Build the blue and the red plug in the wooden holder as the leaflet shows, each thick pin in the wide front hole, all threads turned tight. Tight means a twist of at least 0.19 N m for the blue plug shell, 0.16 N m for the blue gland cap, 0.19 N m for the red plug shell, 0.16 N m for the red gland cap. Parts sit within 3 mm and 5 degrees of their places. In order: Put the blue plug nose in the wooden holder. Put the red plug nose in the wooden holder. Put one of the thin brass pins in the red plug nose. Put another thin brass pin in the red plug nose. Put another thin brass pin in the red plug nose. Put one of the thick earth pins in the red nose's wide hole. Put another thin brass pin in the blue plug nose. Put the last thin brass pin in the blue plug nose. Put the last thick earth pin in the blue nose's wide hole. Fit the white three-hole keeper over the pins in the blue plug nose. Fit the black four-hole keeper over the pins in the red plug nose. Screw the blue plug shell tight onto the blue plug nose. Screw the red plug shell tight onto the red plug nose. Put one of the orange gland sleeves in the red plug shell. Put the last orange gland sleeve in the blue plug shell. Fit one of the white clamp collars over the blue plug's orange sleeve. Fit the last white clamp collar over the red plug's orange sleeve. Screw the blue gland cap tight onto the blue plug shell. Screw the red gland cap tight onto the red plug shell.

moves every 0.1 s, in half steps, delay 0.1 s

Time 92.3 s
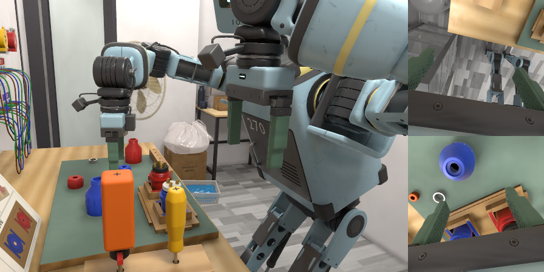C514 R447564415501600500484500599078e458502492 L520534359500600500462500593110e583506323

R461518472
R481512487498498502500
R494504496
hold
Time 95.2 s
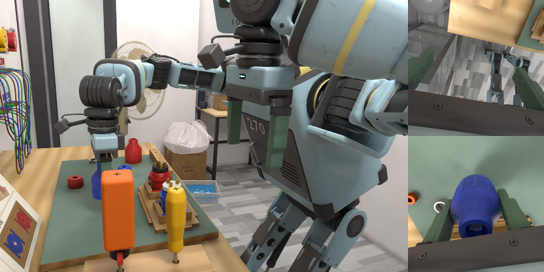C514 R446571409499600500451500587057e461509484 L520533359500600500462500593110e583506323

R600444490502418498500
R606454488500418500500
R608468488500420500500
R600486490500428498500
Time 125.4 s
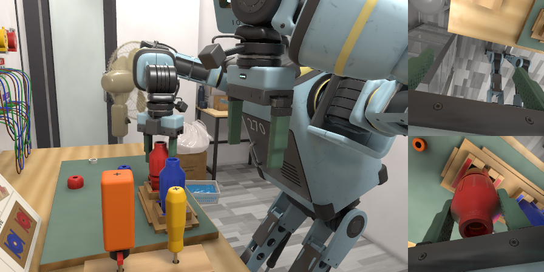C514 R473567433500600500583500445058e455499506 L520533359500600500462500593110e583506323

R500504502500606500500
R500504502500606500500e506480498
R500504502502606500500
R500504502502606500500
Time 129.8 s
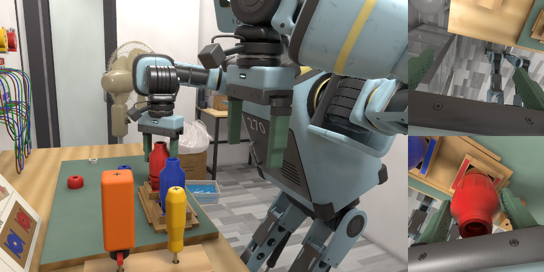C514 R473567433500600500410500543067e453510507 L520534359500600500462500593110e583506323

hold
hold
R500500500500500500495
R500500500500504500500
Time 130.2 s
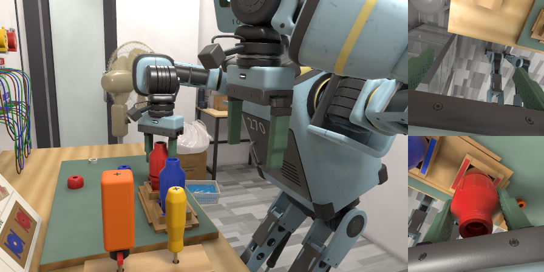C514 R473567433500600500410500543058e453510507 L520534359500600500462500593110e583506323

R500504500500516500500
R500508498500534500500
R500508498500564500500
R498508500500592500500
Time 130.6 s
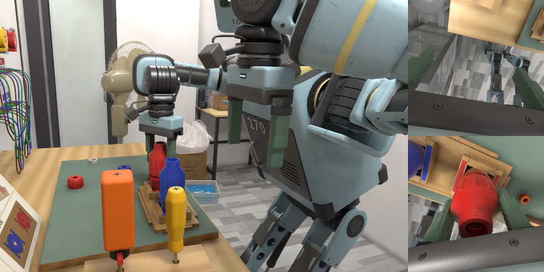C514 R473568433499600500420499559058e453510507 L520533359500600500462500593110e583506323

R498508500500602500500e500494502
R498508500500604500500e502488498
R498508500500606500500
R498508500500606500500
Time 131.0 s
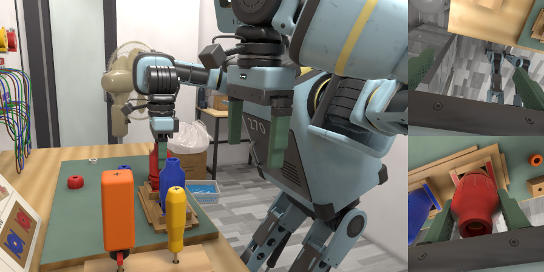C514 R473568433499600500482500598058e453508507 L521534359500600500462500593110e583506323

R498508500500606500500
R498508500500604500500
R498508502500604500500e502488500
R498508502500604500500
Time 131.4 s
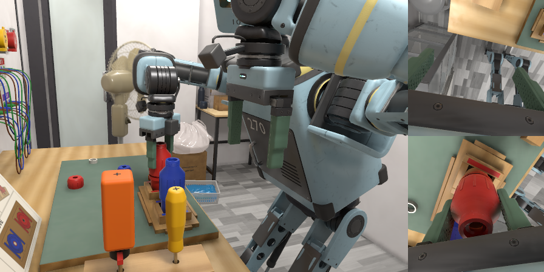C514 R473568433499600500565501576058e453506507 L520534359500600500462500593110e583506323

R498508502500606500500
R498508502502606500500
R500508502502606500500
R500506502500604500500e502486502
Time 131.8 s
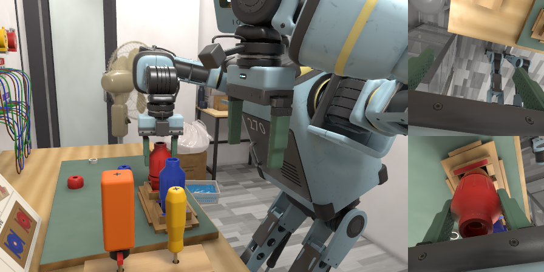C514 R473568433499600500599501517058e454504506 L520534359500600500462500593110e583506323

R500506502500604500500
R500506502500604500500
R500506502500606500500
R500506502500606498500e504486498
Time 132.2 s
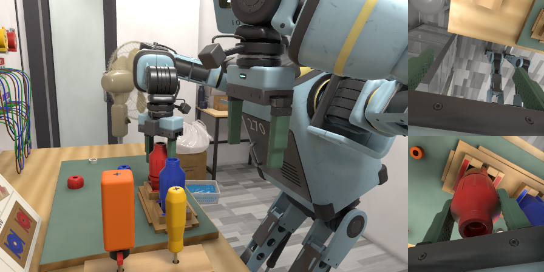C514 R473568433499600500582501442058e454501506 L520533359500600500462500593110e583507323

R500506502500604498500
R502506502502604500500
R502506500502604500500
R500506500500604500500e506484496
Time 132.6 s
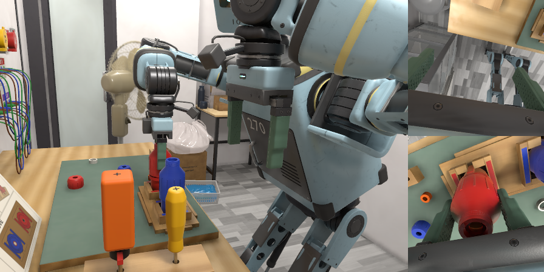C514 R473568433499600500517500401058e455498506 L520534359500600500462500593110e583506323

R500506502500606500500
R500506500500604500500
R500506500500604500500
R500504500500598500500e508478496
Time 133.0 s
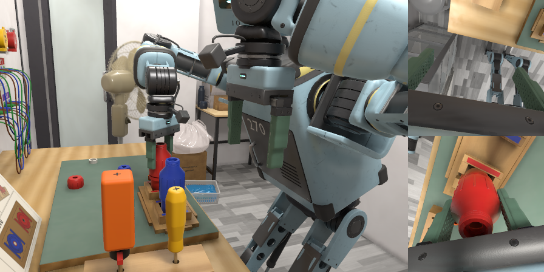C514 R473568433499600500442500419058e456495505 L520533359500600500462500593110e583507323

R500504500500560500500
R500504500500520500500
R500504500500504500500
hold
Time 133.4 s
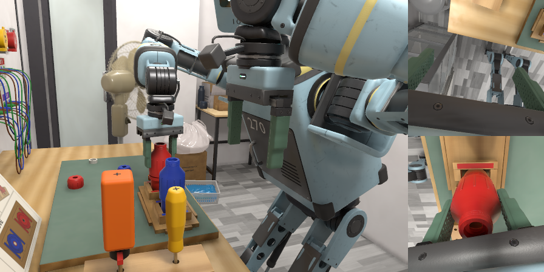C514 R473568433500600500416500445058e457492505 L520534359500600500462500593110e583506323

R500504500500500500510
R500502500
R500500500500492500500
R500498500500454500500
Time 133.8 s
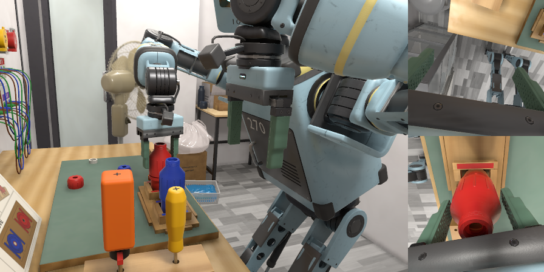C514 R473568433500600500417500445068e457492505 L520534359500600500462500593110e583506323

R500498500500414500500
R500500500500398500500
R500500500500394500500
R500500500500394500500
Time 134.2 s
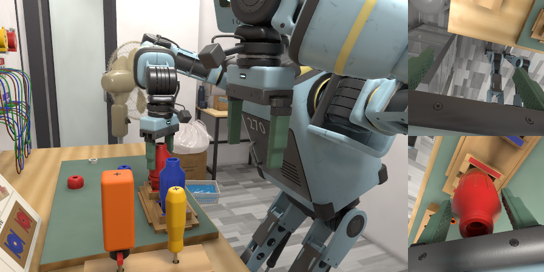C514 R473568433499600500475500403068e456496505 L520533359500600500462500593110e583506323

R500500500500394500500e496514502
R500502500500394500500
R500500500500394500500
R500500500500394500500
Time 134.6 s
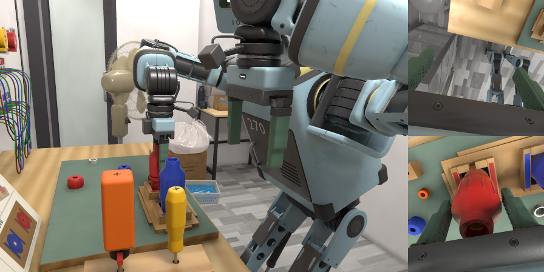C514 R473568433499600500552501415068e455500506 L520533359500600500462500593110e583506323

R500500500500392500500e496512504
R500500500500392500500
R500500498500394500500
R500502500500394498500
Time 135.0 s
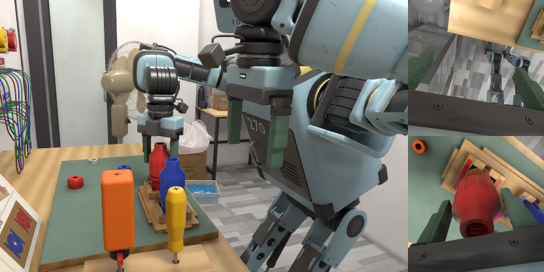C514 R473568433499600500598501480068e454503506 L520533359500600500462500593110e583506323

R500500500500394500500e498510500
R500500500500394500500
R502500500500394500500
R500500500500396500500e498508502
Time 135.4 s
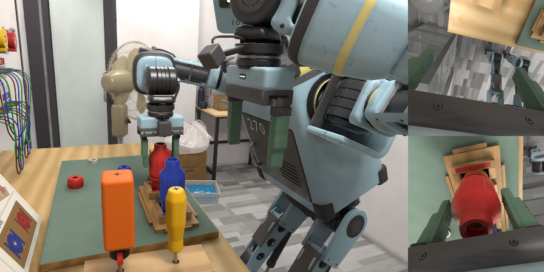C514 R473568433499600500587500549068e453505506 L520534359500600500462500593110e583507323

R500500500500394500500
R500500500500392500500
R500500500500394500500
R500500500500396500500e500506498
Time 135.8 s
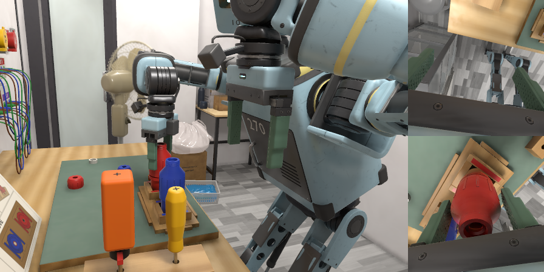C514 R473568433499600500515500599068e453508507 L520533359500600500462500593110e583507323

R500500500500394500500
R500500500500394500500
R500502500500394500500
R500502500500394500500e500504498
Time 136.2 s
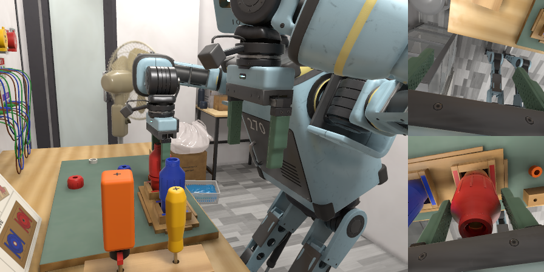C514 R473568433499600500439500579068e453510507 L520534359500600500462500593110e583506323

R500500500500400500500
R500498500500438500500
hold
hold
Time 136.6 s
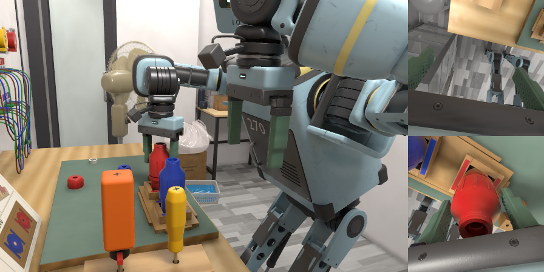C514 R473568433499600500409500542068e452511507 L520534359500600500462500593110e583506323

R500500500500500500487
hold
hold
hold
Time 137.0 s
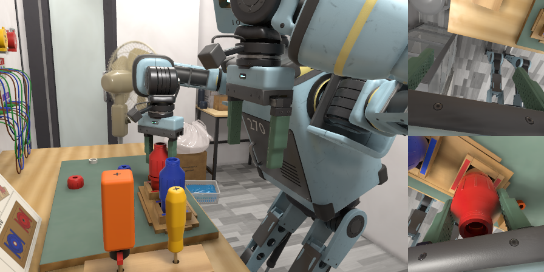C514 R473568433499600500409500542057e452511507 L520534359500600500462500593110e583506323

R500502500500504500500
R500504500500516500496
R500508500500536500500
R500510500500566500500
R500510500500592500500
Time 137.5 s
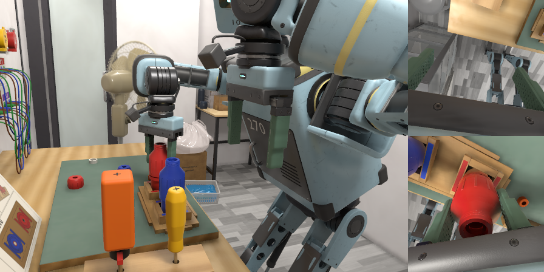C514 R473568433499600500416499554057e453511507 L520533359500600500462500593110e583506323

R500510500500604498500e502490498
R500508500500608498500e502490498
R500508500500608500500e500496502
R500508500500606500500e500498500
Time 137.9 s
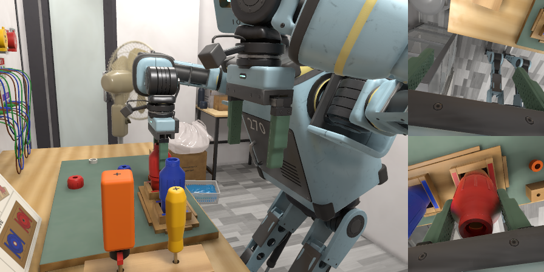C514 R473568433499600500475500597057e453509507 L520533359500600500462500593110e583506323

R500508500500608500500e500494502
R500508500500608500500e500494502
R500508500500608500500e502492498
R500508500500606500500e502492498
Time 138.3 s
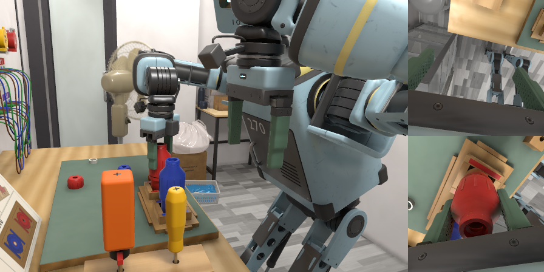C514 R473568433499600500552500585057e453507506 L520534359500600500462500593110e583506323

R500508502500608500500e500496502
R500508502500608500500e500496502
R500508502500608500500e502492498
R500508500500606500500e502492498
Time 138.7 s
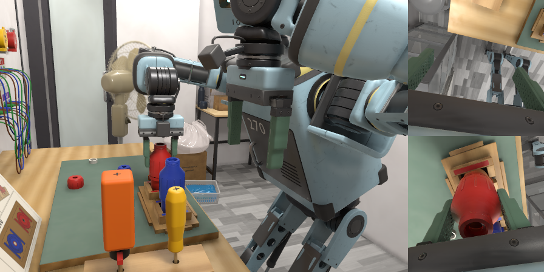C514 R473568433499600500599501511057e454504506 L520534359500600500462500593110e583506323

R500506500500608500500e502492498
R500506502500608500500
R500506502500608500500e502486502
R500506502500608500500
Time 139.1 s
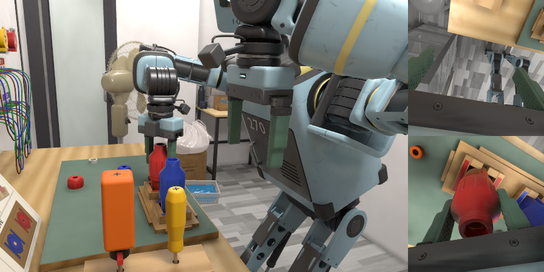C514 R473568433499600500583501444057e454503506 L520533359500600500462500593110e583506323

R500506500500606500500
R500506500500608500500
R500506500500608500500e504486496
R500506500500608500500
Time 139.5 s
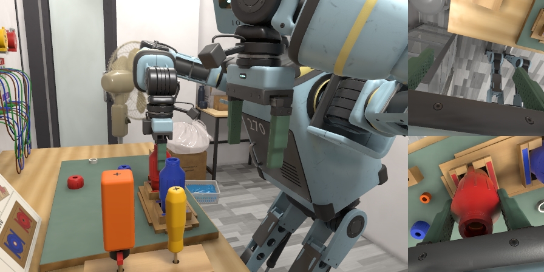C514 R473569433499600500506500400057e455499506 L520533359500600500462500593110e583506323

R500506500500606500500
R500506500500600500500e506484496
R500506500500564500500
R500504500500526500500
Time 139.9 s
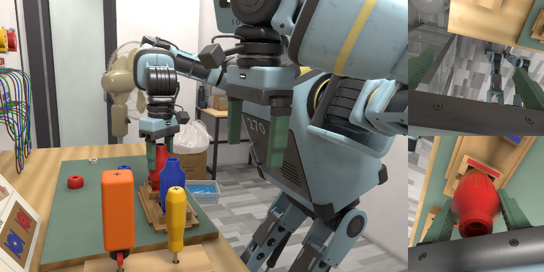C514 R473569433499600500439500421058e456496505 L520534359500600500462500593110e583507323

R500504500500512500504
hold
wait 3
R500502500500502500500
R500502500500498500500
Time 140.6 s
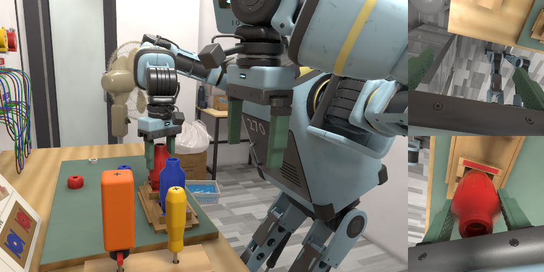C514 R473569433499600500436500423058e456495505 L520533359500600500462500593110e583507323

R500502500500494500500
R500502500500492500511
R500502500500494500500
hold
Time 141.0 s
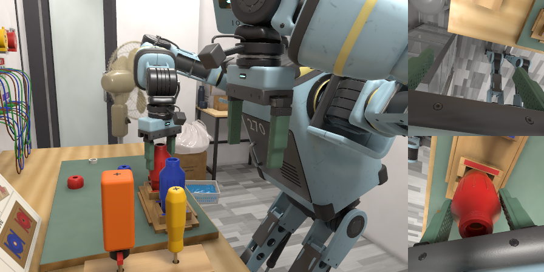C514 R473569433499600500440500420069e456496505 L520534359500600500462500593110e583507323

R500500500
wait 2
R500480500
R498458500
R498438500500498500500
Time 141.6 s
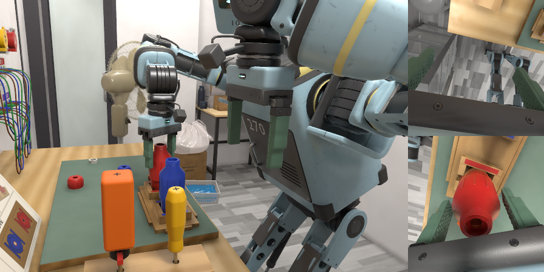C514 R473566433499600500440500420069e456495505 L520534359500600500462500593110e583507323

R498426506500492500500
R487424531500466500500
R474436559500440500469
R465466579500428500500
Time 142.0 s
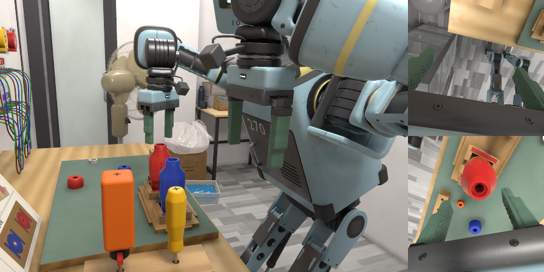C514 R471550437499600500456499410069e457489511 L520534358500600500462500593110e583507323

R463500586502422500500e490522589
R469542573502420500500e489536577
R478574557500420500500e488552557
R486594539500420498500e488558539
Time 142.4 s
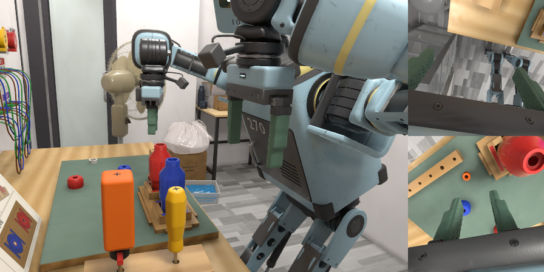C514 R463556456500600500521500402038e454497532 L520533359500600500462500593110e583506323

R491596522500422500500
R496596510500436500500
R500588504500454500500
R500570502500474500500
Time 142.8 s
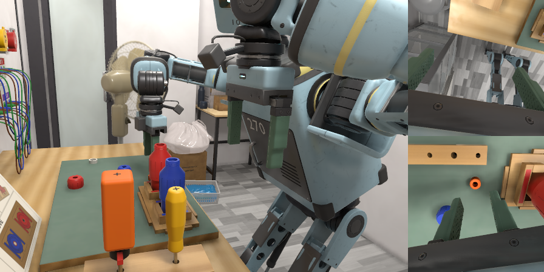C514 R462575459500600500561500421038e453506534 L520533359500600500462500593110e583506323

R500548500
R500524500
hold
hold
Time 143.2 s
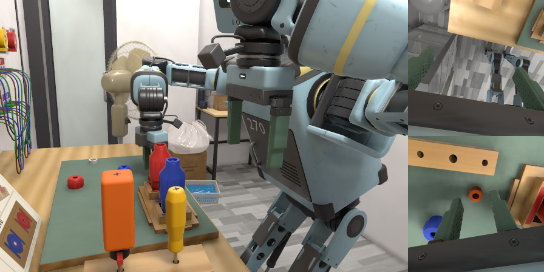C514 R462584459500600500567500426038e452513533 L520533359500600500462500593110e583506323

R500510500
R500520500
R500522502
R500518500
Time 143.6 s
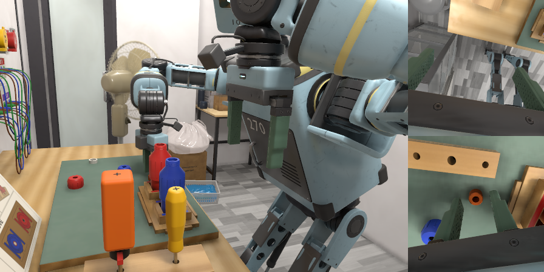C514 R462586459500600500567500426038e452514533 L520534359500600500462500593110e583506323

R500512500
hold
hold
R500500500500500500477
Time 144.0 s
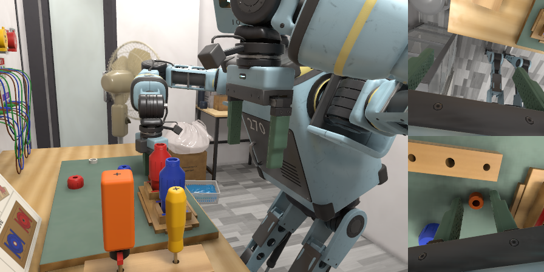C514 R462588459500600500567500426038e451515533 L520534359500600500462500593110e583506323

hold
hold
hold
R500500500500500500496
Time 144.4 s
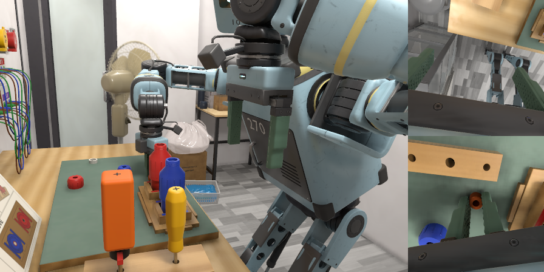C514 R462588459500600500567500426016e451515533 L520534359500600500462500593110e583506323

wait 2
R500478500500490500500
R500454498500474500500e502470502
R502432494500450502500e504458498
R506422490500428500500e504460496
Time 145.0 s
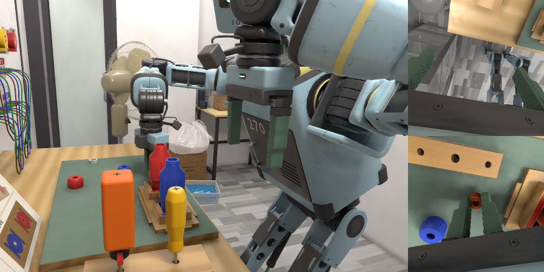C514 R462583459500600500573500432016e452512533 L520534359500600500462500593110e583506323

R507416482500418500500e504462490
R509418476500414500500e503466482
R513418465500412500500e505462466
R516426459500414500500
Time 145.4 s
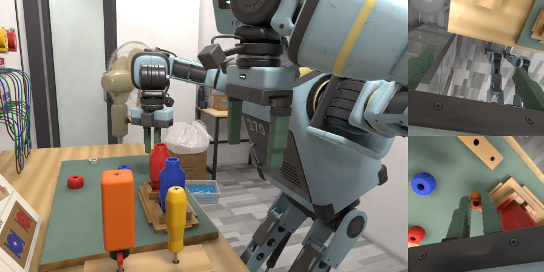C514 R464563454499600500600500494016e453502529 L520533359500600500462500593110e583506323

R520434451500414500500
R522444443502414500500
R525458433500416500500
R527476431500420500500
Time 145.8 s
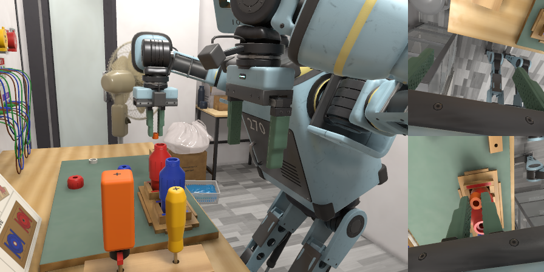C514 R468550445499600500587500549016e453498520 L520534359500600500462500593110e583506323

R522502449500440500500e506502446
R513520469500462500500
R506518488500484500500
hold
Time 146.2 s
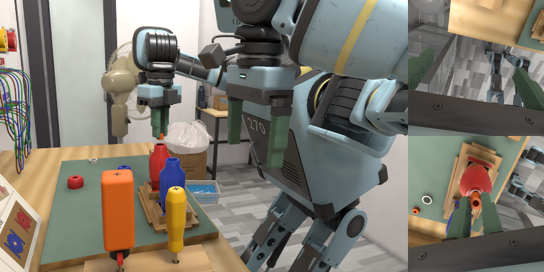C514 R473550433499600501555500584016e455499507 L520534359500600500462500593110e583506323

R500500500498500500500
hold
R500502500
R500506500
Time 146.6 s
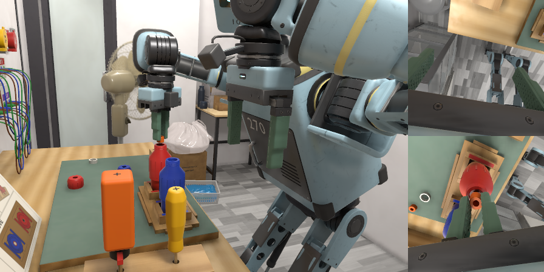C514 R473550433499600500555500584016e454499507 L520534359500600500462500593110e583506323

R502512500
R502514500
R500514500
R500510500
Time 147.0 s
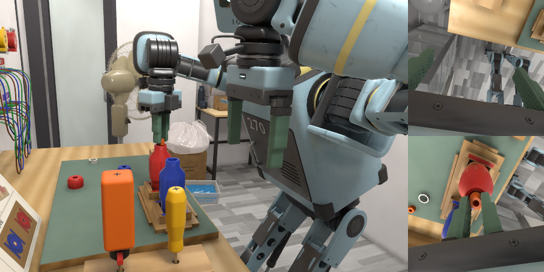C514 R473552433499600500555500584016e454500507 L520534359500600500462500593110e583506323

hold
hold
R500500500500500500515
hold
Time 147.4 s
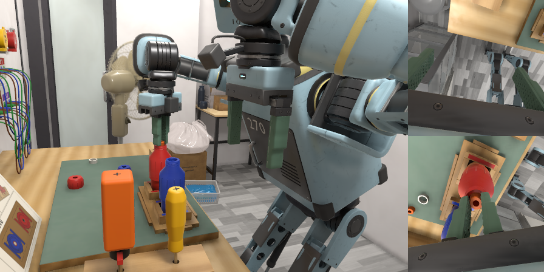C514 R473554433499600500555501584016e454501507 L520534359500600500462500593110e583506323

hold
hold
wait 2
R500480506 L478498507500500500460
R499460518500496500500 L453494516500498500460
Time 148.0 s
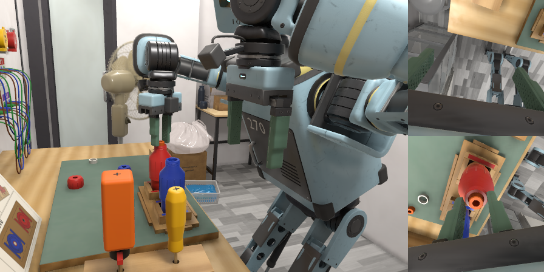C514 R473553433499600500555500584031e454500508 L520533359500600500462500593110e581506323

R496458556500490500500 L421486527500496500460
R496470598500484498500 L399478534500496500460
R495480622500480498500 L386474541500496500460e391460532
R495490628502476500500e507504626 L382476541498494500472e394452544
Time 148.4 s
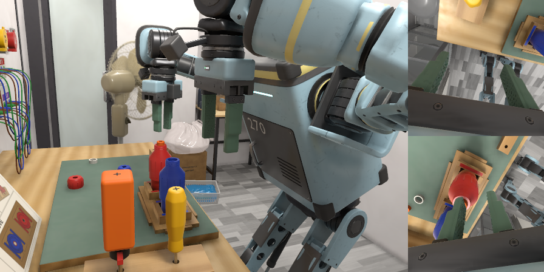C514 R473546445500600500549501587031e453498519 L504530364500600501460499592065e566502325

R497496630502472500500e517510631 L379490539498492502500e394468550
R499498630500472500500e527520633 L381512537500492502500e402486552
R497502630500472498500e540530634 L391548534500492502500
R495502630502472498500e553530632 L407576532498492502500
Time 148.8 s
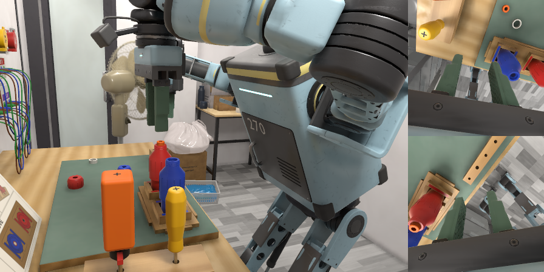C514 R472544477499600499528501596031e459503555 L475530374501600501455500589037e538495339

R497502628502476500500e567530627 L429600523500494502500
R499502614502482500500e573528611 L451616514500494502500
R500500588502486500500 L468624509500494502500
R498502560502492500500 L480628507500494502500
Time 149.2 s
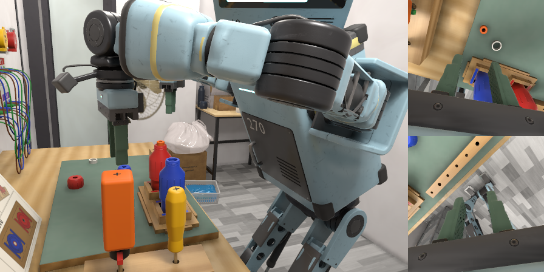C514 R472545503500600500512500599031e474509579 L461552379500600500450500587037e528506343

R497500530 L488624502500494502500
L494614502
L498586500500498500500
L500558500
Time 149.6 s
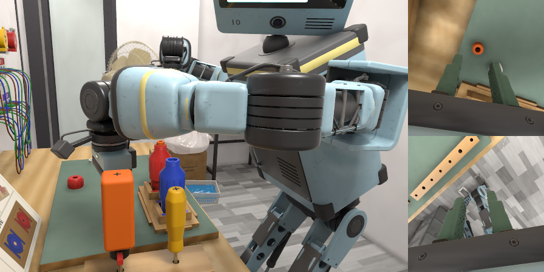C514 R471545508500600500510500600031e477510582 L458575379500600501447499585037e527516343

L502530500
hold
hold
L498508502
